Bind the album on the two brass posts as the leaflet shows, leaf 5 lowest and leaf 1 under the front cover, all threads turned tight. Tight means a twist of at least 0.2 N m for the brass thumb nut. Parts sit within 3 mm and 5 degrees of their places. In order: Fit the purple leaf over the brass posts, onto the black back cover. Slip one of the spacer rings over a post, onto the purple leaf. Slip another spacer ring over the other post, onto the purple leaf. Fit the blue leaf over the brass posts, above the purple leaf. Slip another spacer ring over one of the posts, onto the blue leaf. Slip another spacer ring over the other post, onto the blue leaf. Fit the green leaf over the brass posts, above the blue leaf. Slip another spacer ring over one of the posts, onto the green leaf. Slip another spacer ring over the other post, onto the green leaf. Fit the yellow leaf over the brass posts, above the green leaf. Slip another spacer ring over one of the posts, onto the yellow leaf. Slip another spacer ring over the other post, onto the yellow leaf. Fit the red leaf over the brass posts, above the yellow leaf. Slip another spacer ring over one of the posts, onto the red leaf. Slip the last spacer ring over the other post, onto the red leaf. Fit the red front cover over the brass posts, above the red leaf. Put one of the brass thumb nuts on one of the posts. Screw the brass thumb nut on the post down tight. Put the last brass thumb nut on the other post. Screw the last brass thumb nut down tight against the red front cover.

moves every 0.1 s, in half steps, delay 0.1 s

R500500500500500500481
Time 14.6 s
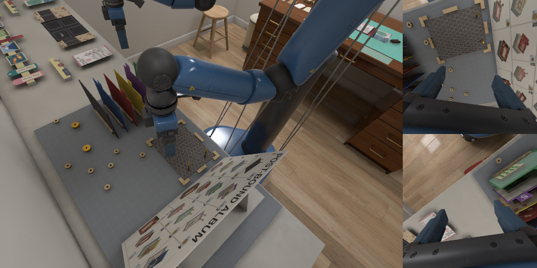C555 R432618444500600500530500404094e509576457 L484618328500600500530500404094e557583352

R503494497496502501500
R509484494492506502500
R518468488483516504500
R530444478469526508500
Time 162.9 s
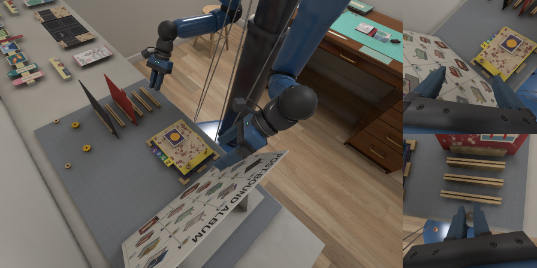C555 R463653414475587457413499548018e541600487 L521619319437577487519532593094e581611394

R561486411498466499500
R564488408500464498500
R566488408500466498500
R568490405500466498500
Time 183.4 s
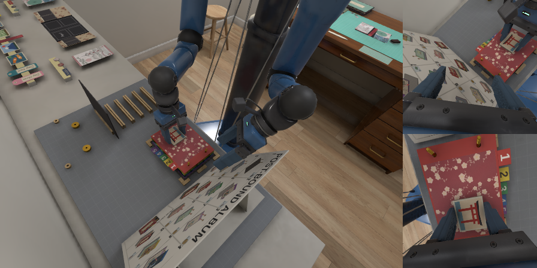C555 R489651352514598485426500433055e499609437 L521620319437577486519532593094e581611395

hold
hold
hold
R500492500
R498482499
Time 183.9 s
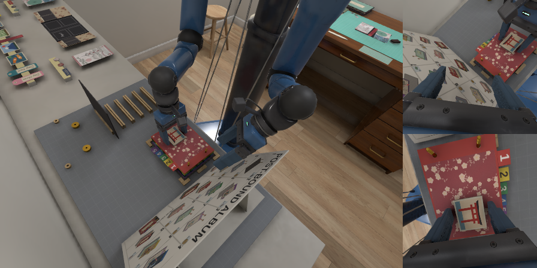C555 R489651352514598485426500433070e499609437 L521620319437577486519532593094e581611395

R486470495498504499500
R469462489496510499464
R441464479491518498500
R419470470489526497500
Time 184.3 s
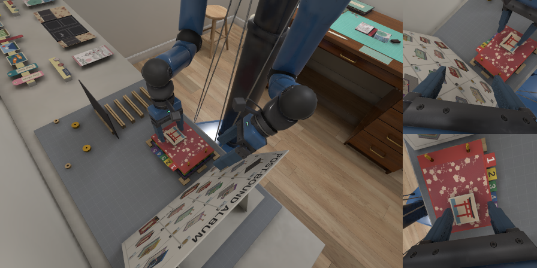C555 R481643350513597480421498439070e496608435 L521620319437576486519532593094e581611395

R406476467487530497500
R401480464485532497500
R399482465485532497500
R397480465485532497500
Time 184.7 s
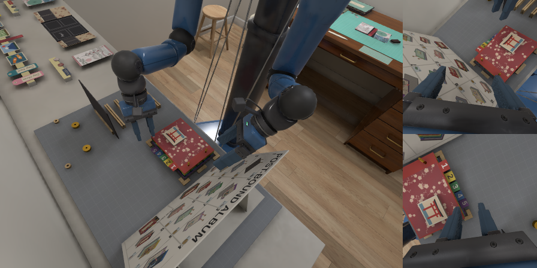C555 R462639343510594468410496457034e491607431 L521620319437577486519532593094e581611395

R396480463485532497500
R398482463485532497500
R399486465485532499500
R399494467485532499500
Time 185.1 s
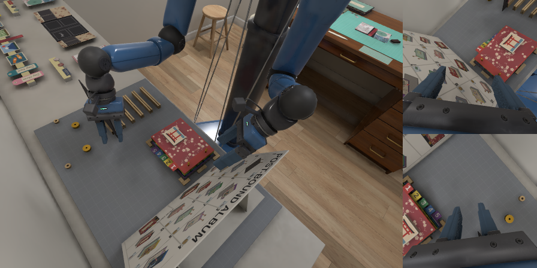C555 R439635335503590456402495481034e481603426 L521620319437576486519532593094e581611395

R404512468485532497500
R410530470485532497500
R413546472485532497500
R415556473485532497500
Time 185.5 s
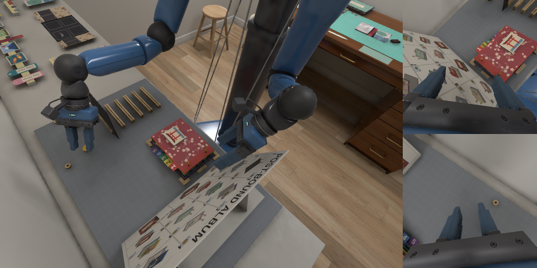C555 R415641328492584446401497509034e471596420 L521620319437576486519532593094e581611395

R424556475487530499500
R435550479489526498500
R457534484492518500500
R477520491496510501500
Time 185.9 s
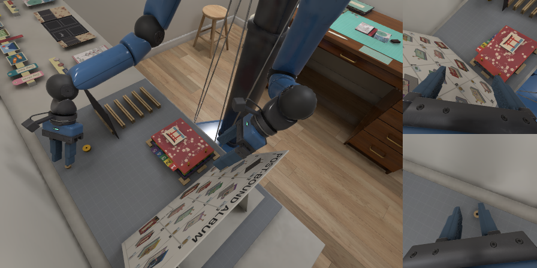C555 R401651323483580442404500527034e465591416 L521620319437577486519532593094e581611395

R491508498498504500500
hold
hold
hold
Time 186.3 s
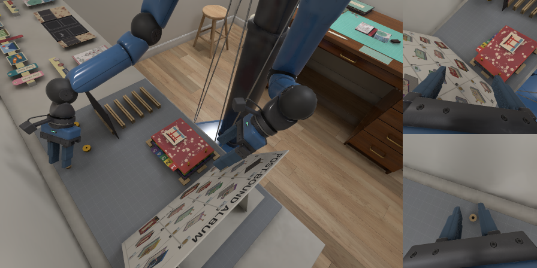C555 R399653323482579442405500530034e462589415 L521620319437576486519532593094e581611395

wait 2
R500504500
R500512502
R501522504
R499530504
